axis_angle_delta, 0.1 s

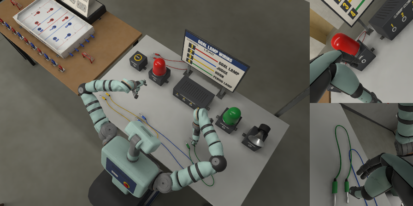R 463 -200 106, -2 4 -100, -90 -43 0, 28, tips 12 19 104, 17 60 106, 3 60 105. L 492 271 179, 0 0 -100, -100 0 0, 81, tips 13 10 103, 18 -89 104, 3 -90 105. Base. Camera 33 -278 1526, 30 28 -91, 64 -77 -3

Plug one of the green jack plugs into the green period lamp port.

right position: -0.1 -0.2 -0.4; rotation: 0.01 0.04 -1.00 9.6; gripper: 2.8; thumb: 0.0 0.0 0.0; index: 0.0 0.0 0.0; middle: 0.0 0.0 0.0
left position: 0.0 0.0 0.0; rotation: 0.56 0.80 0.19 0.1
base: 0.0 0.0 0.0
